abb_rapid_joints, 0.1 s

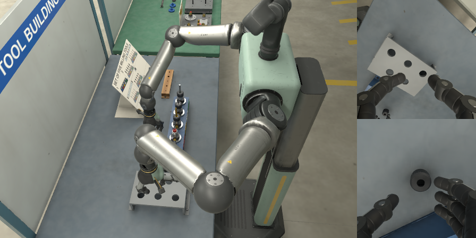R joints 87 14 -129 78 -50 5 -84, 550 -111 64, 0 1 -100, -48 -88 -1, 52, tips 0 -35 145, 23 33 146, 0 34 147, -23 34 146. L joints 121 64 -122 118 -80 10 -7, 453 351 315, 1 0 -100, 85 52 1, 32, tips 0 26 145, 23 -103 129, 0 -24 146, -23 -102 129. Torso joints 894. Base. Camera 259 891 1346, 9 -65 -75, -99 -9 -5
T_ROB_R: MoveAbsJ [86.9,13.6,-128.5,77.8,-50.4,4.6,-84.4], vmax, fine, tool0;
T_ROB_R: g_MoveTo 51.8;
T_ROB_R: Set_thumb [0.0,-35.1,144.8];
T_ROB_R: Set_index [23.0,33.3,146.4];
T_ROB_R: Set_middle [0.0,34.4,146.9];
T_ROB_R: Set_ring [-23.0,33.6,146.4];
T_ROB_L: MoveAbsJ [120.8,63.5,-121.5,117.9,-80.2,9.6,-7.0], vmax, fine, tool0;
T_ROB_L: g_MoveTo 31.8;
T_ROB_L: Set_thumb [0.0,25.9,145.0];
T_ROB_L: Set_index [23.0,-102.9,128.7];
T_ROB_L: Set_middle [0.0,-23.6,146.4];
T_ROB_L: Set_ring [-23.0,-102.2,129.4];
Set_torso [893.8];
Set_base [0.0,0.0,0.0];

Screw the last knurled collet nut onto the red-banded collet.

T_ROB_R: MoveAbsJ [83.4,14.6,-126.4,74.1,-51.2,3.5,-88.0], vmax, fine, tool0;
T_ROB_R: g_MoveTo 52.3;
T_ROB_R: Set_thumb [0.0,-36.1,144.4];
T_ROB_R: Set_index [23.0,33.8,145.9];
T_ROB_R: Set_ring [-23.0,33.0,146.1];
T_ROB_L: MoveAbsJ [120.4,63.4,-121.7,117.9,-79.9,9.2,-6.9], vmax, fine, tool0;
T_ROB_L: g_MoveTo 32.3;
T_ROB_L: Set_thumb [0.0,25.8,145.0];
T_ROB_L: Set_index [23.0,-103.3,128.2];
T_ROB_L: Set_middle [0.0,-23.7,146.4];
Set_torso [896.7];
Set_base [0.0,0.2,0.0];
